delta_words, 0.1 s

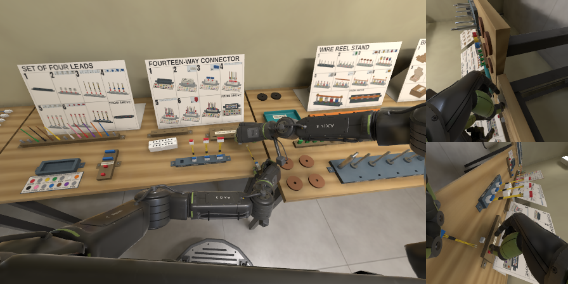R 123 563 446, -4 82 58, -100 0 -6, 11, tips 15 28 125, 15 66 126, 7 43 74, -10 41 66, -21 39 60. L 187 607 331, -25 54 80, -95 0 -30, 11, tips 15 -28 124, 15 -65 126, 6 -43 74, -10 -40 66, -21 -39 60. Base. Head 3 53. Camera 1420, 0 80 60, 100 0 0

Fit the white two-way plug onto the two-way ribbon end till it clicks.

R right 0 close 1t500501500i501500500m500500500r500500499l501500499 L right 0 close 8t500494500i500506500m500500499r500500500l500500500 B500500500
